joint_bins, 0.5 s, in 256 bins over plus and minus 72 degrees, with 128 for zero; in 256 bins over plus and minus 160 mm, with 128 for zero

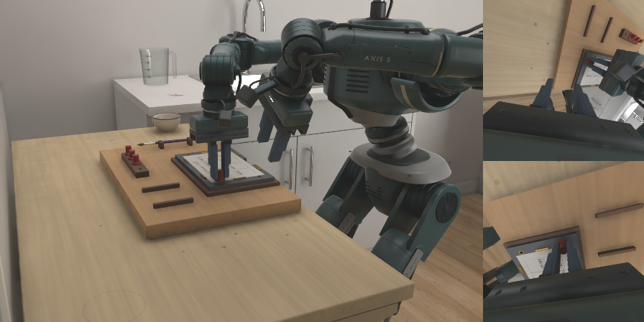R joints 93 -11 -93 49 -85 89 -26, 513 104 72, 0 1 -100, 100 -6 0, 14. L joints 111 58 -105 86 126 -83 23, 491 266 168, -2 -47 -88, -5 -88 47, 40. Torso joints 339. Base. Camera 937 1016 427, -44 -84 -31, -89 46 0

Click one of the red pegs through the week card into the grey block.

126 128 127 127 127 127 128 0 128 128 128 128 128 128 128 93 128 128 128 128
